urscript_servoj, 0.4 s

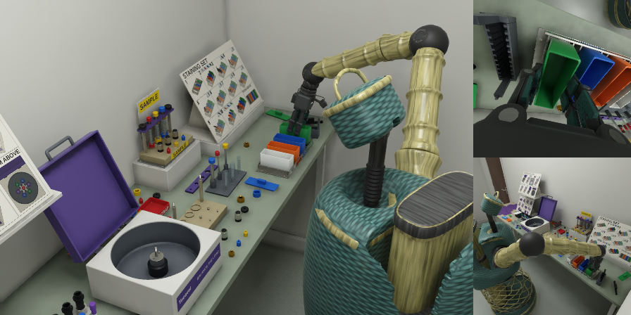R joints 153 40 4 97 -30 -51 -22, 743 -464 880, 14 22 -97, -40 90 15, 42. Torso joints 432. Base. Camera -598 977 1922, 66 -55 -52, -65 -76 -2
servoj([2.6732, 0.7027, 0.0693, 1.6998, -0.5220, -0.8956, -0.3863])
rq_move(158)
set_torso([0.432])
set_base([0.000, 0.000, 0.0000])

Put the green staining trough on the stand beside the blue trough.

servoj([2.6907, 0.7213, 0.0566, 1.7270, -0.5378, -0.8439, -0.3905])
rq_move(172)
set_base([0.000, 0.000, 0.0001])
